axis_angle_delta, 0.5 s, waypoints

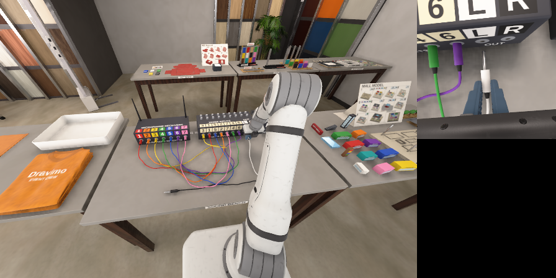R 625 -197 899, 32 0 -95, 0 -100 0, 13. Base. Camera 6 139 1491, 73 -10 -68, -13 -99 0

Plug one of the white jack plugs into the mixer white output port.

position: 1.5 0.0 -0.1; rotation: 0.66 0.50 0.56 0.9; gripper: 0.0
